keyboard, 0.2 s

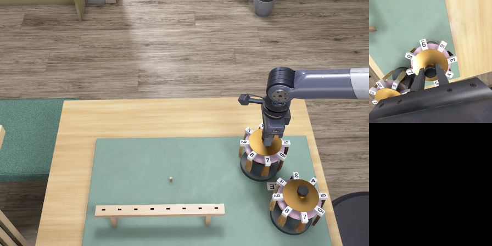R 238 971 678, 0 100 0, 2 0 100, 29. Base. Camera 1144, 0 80 60, 100 0 0

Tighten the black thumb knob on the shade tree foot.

> x6
